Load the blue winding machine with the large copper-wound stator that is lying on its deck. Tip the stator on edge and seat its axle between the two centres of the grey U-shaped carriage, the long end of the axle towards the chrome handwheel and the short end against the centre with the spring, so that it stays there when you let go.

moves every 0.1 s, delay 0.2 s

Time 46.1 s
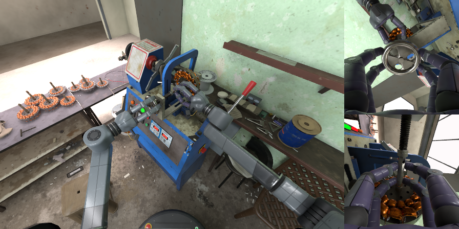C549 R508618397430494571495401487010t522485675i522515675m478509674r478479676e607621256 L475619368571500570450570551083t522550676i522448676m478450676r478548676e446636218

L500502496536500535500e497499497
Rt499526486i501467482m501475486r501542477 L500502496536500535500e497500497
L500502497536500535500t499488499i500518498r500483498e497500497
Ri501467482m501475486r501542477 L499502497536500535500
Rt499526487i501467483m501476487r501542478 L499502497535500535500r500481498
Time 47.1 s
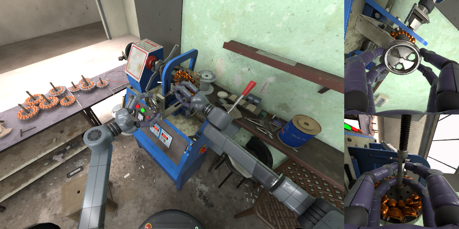C549 R508618397430494571495401487010t522485675i522515675m478509674r478479676e606621257 L476619367571500570469411532083t522551676i522449676m478451676r478549676e443636217

Rt500502499i500498499m500499499r500504499 L498501498536500535500
Rt500500499i500501500m500500499r500500499 L498500498536500535500e499500499
R500498498t500500499i500502500m500502500r500499499 L498500498536500535500
Rt500502499i500501500m500501500r500502499 L498500498536500535500t500490499i500515499m500513499r500485499
Rt500501499i500502500m500502500r500502499 L498500498536500534500t500496500i500506500m500505500r500494500
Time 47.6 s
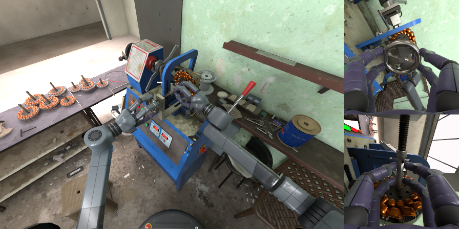C549 R508618397430494571496401488014t522481676i522515675m478509673r478476677e607621257 L476619367571501570533411468083t522551676i522449676m478451676r478549676e442636217

Rt500500499i500503500m500506501r500502499 L498500498535500534500t500501500i500499500m500499500r500501500e501500498
Rt500493499i500509501m500514502r500496499 L499499498523500522500t500502500i500499500m500499500r500502500
Rt500493499i500509501m500513502 L499499498505500505500t500503500i500498500m500498500r500503500
Rr500497499 L499499498497500497500t500504500i500497500m500497500r500504500
Rt500499500m500504500r500499499 Lt500507500i500493500m500491500r500509500
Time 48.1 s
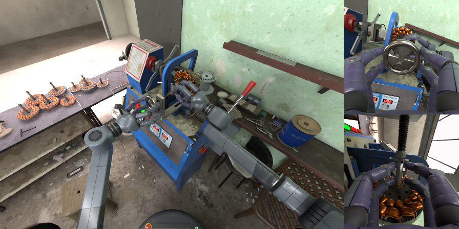C549 R508618397430494571495401487023t522478676i522520675m478517675r478473677e607621257 L476619368571500571568474432087t523553676i522446676m478448676r478551676e442636217

Rm500502500r500503500 Li500492500m500491500
R500501500 L500500500t499503500i500496500m500495500
Li500500499
hold
R500500500
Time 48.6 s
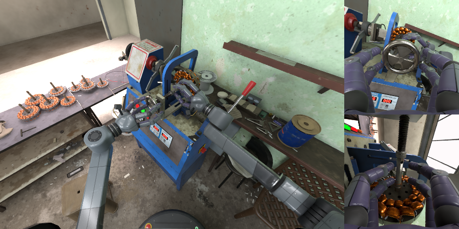C549 R508618397430494571495401487034t522473675i522526676m478526676r478473676e607621257 L476619367571500570567471432102t522560676i522438677m478439676r478560676e441636217

R500502501 L500500501
R500502502 L500501502
hold
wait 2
R502500499t500498501i500503500m500503501r500498500 L498499498499500499500t500502500i500498501m500499500r500502500
R503500497t500490501i500511500m500511501r500490500 L497500497498500498500t500506500i500495501m500495500r500506500
